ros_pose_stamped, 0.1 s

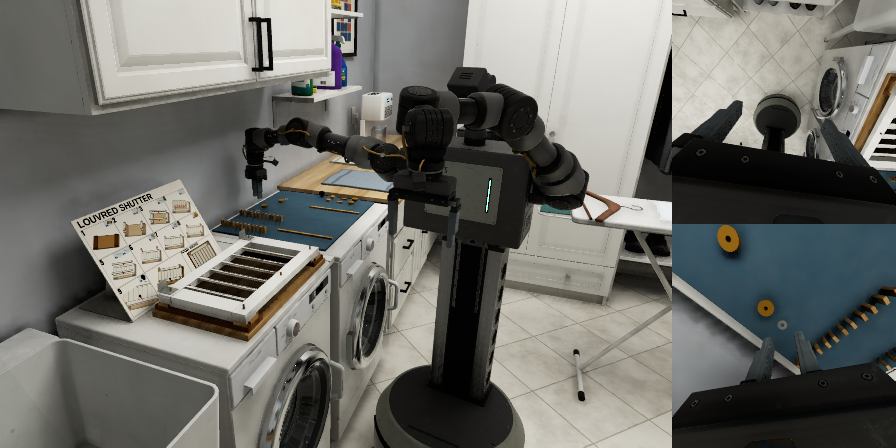R -24 -910 82, 0 0 -100, 41 91 1, 29. L 605 58 335, 0 0 -100, 0 -100 0, 110. Base. Camera 1422 356 692, -80 -48 -37, -52 86 0
right_pose: {position: {x: -0.0241, y: -0.9097, z: 0.0824}, orientation: {x: 0.212, y: 0.977, z: 0.003, w: 0.002}}
right_gripper: {position: 0.0294}
left_pose: {position: {x: 0.6054, y: 0.0583, z: 0.3353}, orientation: {x: -1.000, y: 0.000, z: 0.000, w: 0.000}}
left_gripper: {position: 0.1100}
base: {forward: 0.0000, left: 0.0000, turn_left: 0.000}

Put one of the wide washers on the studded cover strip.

right_pose: {position: {x: -0.0255, y: -0.9112, z: 0.0609}, orientation: {x: 0.214, y: 0.977, z: 0.001, w: 0.000}}
left_pose: {position: {x: 0.6056, y: 0.0591, z: 0.3352}, orientation: {x: -1.000, y: 0.000, z: 0.000, w: 0.000}}
base: {forward: 0.0001, left: 0.0000, turn_left: 0.001}
